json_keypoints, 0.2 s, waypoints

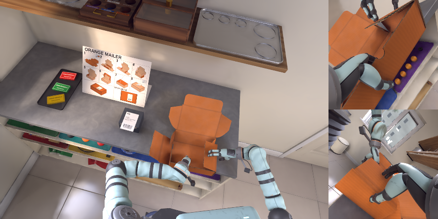R 470 -108 950, -1 40 -91, -3 91 40, 63, tips 13 2 105, 18 79 105, 3 77 105. L 407 36 874, 3 0 -100, -97 23 -3, 38, tips 13 -14 105, 17 -65 105, 4 -66 105. Base. Camera 33 168 1967, 54 5 -84, 22 -97 9
{"right": {"points": [471.1, -156.6, 1060.0, 471.3, -146.1, 933.4, 468.7, -69.8, 967.2], "thumb": [12.8, 1.8, 105.0], "index": [17.6, 78.6, 105.5], "middle": [3.5, 77.1, 104.6]}, "left": {"points": [403.5, 36.9, 993.7, 378.9, 43.1, 872.9, 435.7, 29.8, 874.7], "thumb": [12.9, -14.2, 104.6], "index": [17.0, -64.6, 104.9], "middle": [3.5, -65.6, 104.6]}, "base": [0.0, 0.0, 0.000]}

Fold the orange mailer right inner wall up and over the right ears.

{"right": {"points": [471.8, -148.4, 1054.6, 471.8, -142.4, 927.4, 469.3, -63.8, 959.5], "thumb": [12.7, -0.3, 104.0], "index": [17.6, 78.7, 105.3], "middle": [3.5, 78.6, 105.6]}, "left": {"points": [402.9, 37.2, 987.8, 368.1, 46.4, 867.6, 440.0, 29.4, 868.1], "thumb": [12.9, -2.7, 105.6], "index": [18.1, -73.1, 106.9], "middle": [3.5, -77.7, 105.7]}, "base": [0.3, -0.2, 0.001]}
